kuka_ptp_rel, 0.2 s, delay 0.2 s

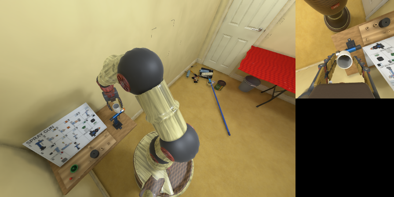R joints 8 -8 42 99 0 47 -166, 487 -61 257, 0 0 -100, 37 93 0, 62. Torso joints 272. Base. Camera 22 133 955, 37 -47 -80, -78 -62 0

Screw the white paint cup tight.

PTP_REL {A1 -0.04, A2 0.06, A3 -0.01, A4 -0.05, A5 -0.12, A6 0.08, A7 -0.10}
